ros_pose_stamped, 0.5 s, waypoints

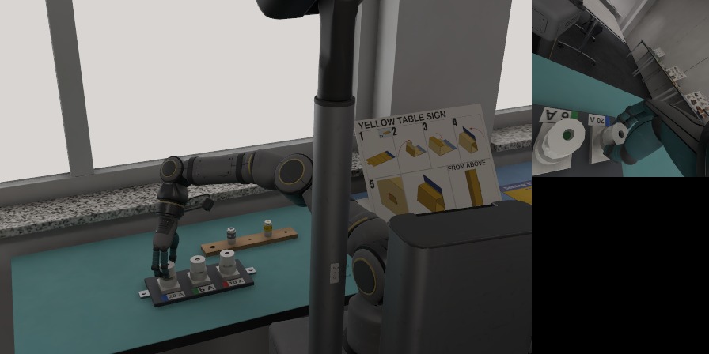R 416 355 57, 0 0 -100, -84 54 0, 27, tips 12 18 104, 20 58 105, 5 58 105. Base. Camera -775 436 792, 89 -23 -40, -25 -97 -1
pose: {position: {x: 0.4158, y: 0.3550, z: 0.0569}, orientation: {x: 0.478, y: -0.878, z: 0.000, w: 0.002}}
gripper: {position: 0.0273}
thumb: {thumb_x: 0.0123, thumb_y: 0.0185, thumb_z: 0.1044}
index: {index_x: 0.0201, index_y: 0.0582, index_z: 0.1051}
middle: {middle_x: 0.0050, middle_y: 0.0584, middle_z: 0.1052}
base: {forward: 0.0000, left: 0.0000, turn_left: 0.000}

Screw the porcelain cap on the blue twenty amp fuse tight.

pose: {position: {x: 0.4153, y: 0.3549, z: 0.0572}, orientation: {x: 0.185, y: -0.983, z: 0.002, w: 0.003}}
gripper: {position: 0.0103}
thumb: {thumb_x: 0.0171, thumb_y: 0.0549, thumb_z: 0.0887}
index: {index_x: 0.0174, index_y: 0.0385, index_z: 0.0984}
middle: {middle_x: 0.0043, middle_y: 0.0391, middle_z: 0.0968}
base: {forward: 0.0002, left: 0.0001, turn_left: 0.000}
